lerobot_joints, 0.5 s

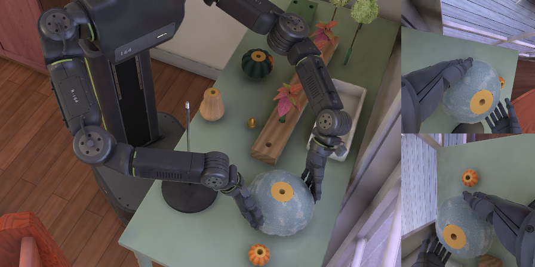R joints 64 17 -74 70 -118 52 -32, 645 43 117, 33 88 -35, 22 -43 -87, 34, tips 54 76 72, 28 118 84, 5 128 87, -18 122 81, -40 99 75. L joints 69 30 -76 52 105 -59 86, 660 131 118, -1 -94 -34, -36 -32 88, 33, tips 53 -77 71, 28 -118 84, 5 -128 86, -19 -124 79, -40 -101 73. Torso joints 669. Base. Camera 977 -411 1179, -47 33 -82, 57 82 0
{"right_j1.pos": 63.8, "right_j2.pos": 17.2, "right_j3.pos": -74.2, "right_j4.pos": 70.3, "right_j5.pos": -117.8, "right_j6.pos": 51.5, "right_j7.pos": -31.8, "right_grip.pos": 42, "right_thumb_x.pos": 53.8, "right_thumb_y.pos": 76.2, "right_thumb_z.pos": 71.8, "right_index_x.pos": 28.4, "right_index_y.pos": 117.8, "right_index_z.pos": 84.3, "right_middle_x.pos": 5.3, "right_middle_y.pos": 128.2, "right_middle_z.pos": 86.8, "right_ring_x.pos": -18.2, "right_ring_y.pos": 121.9, "right_ring_z.pos": 81.2, "right_little_x.pos": -39.9, "right_little_y.pos": 99.3, "right_little_z.pos": 74.8, "left_j1.pos": 68.9, "left_j2.pos": 30.2, "left_j3.pos": -76.2, "left_j4.pos": 51.7, "left_j5.pos": 105.5, "left_j6.pos": -58.8, "left_j7.pos": 85.6, "left_grip.pos": 42, "left_thumb_x.pos": 52.9, "left_thumb_y.pos": -76.9, "left_thumb_z.pos": 71.2, "left_index_x.pos": 28.4, "left_index_y.pos": -117.8, "left_index_z.pos": 84.4, "left_middle_x.pos": 5.4, "left_middle_y.pos": -128.2, "left_middle_z.pos": 86.3, "left_ring_x.pos": -18.8, "left_ring_y.pos": -123.6, "left_ring_z.pos": 79.4, "left_little_x.pos": -40.1, "left_little_y.pos": -101.3, "left_little_z.pos": 72.6, "t1.pos": 668.9, "forward.pos": 0.0, "left.pos": 0.0, "turn_left.pos": 0.0}

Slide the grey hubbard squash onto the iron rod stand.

{"right_j1.pos": 63.9, "right_j2.pos": 17.6, "right_j3.pos": -73.3, "right_j4.pos": 72.5, "right_j5.pos": -117.6, "right_j6.pos": 50.6, "right_j7.pos": -30.6, "right_grip.pos": 36, "right_thumb_x.pos": 50.3, "right_thumb_y.pos": 78.5, "right_thumb_z.pos": 70.7, "right_index_x.pos": 28.2, "right_index_y.pos": 116.4, "right_index_z.pos": 85.8, "right_middle_x.pos": 5.1, "right_middle_y.pos": 126.0, "right_middle_z.pos": 88.8, "right_ring_x.pos": -18.4, "right_ring_y.pos": 113.6, "right_ring_z.pos": 89.7, "right_little_x.pos": -38.8, "right_little_y.pos": 94.9, "right_little_z.pos": 78.5, "left_j1.pos": 69.1, "left_j2.pos": 31.0, "left_j3.pos": -75.3, "left_j4.pos": 54.8, "left_j5.pos": 106.5, "left_j6.pos": -58.9, "left_j7.pos": 87.8, "left_grip.pos": 22, "left_thumb_x.pos": 49.9, "left_thumb_y.pos": -78.3, "left_thumb_z.pos": 70.7, "left_index_x.pos": 27.5, "left_index_y.pos": -116.8, "left_index_z.pos": 84.9, "left_middle_x.pos": 4.1, "left_middle_y.pos": -122.1, "left_middle_z.pos": 92.7, "left_ring_x.pos": -18.8, "left_ring_y.pos": -120.4, "left_ring_z.pos": 82.8, "left_little_x.pos": -40.5, "left_little_y.pos": -100.0, "left_little_z.pos": 74.1, "t1.pos": 668.8, "forward.pos": 0.0, "left.pos": -0.3, "turn_left.pos": 0.0}
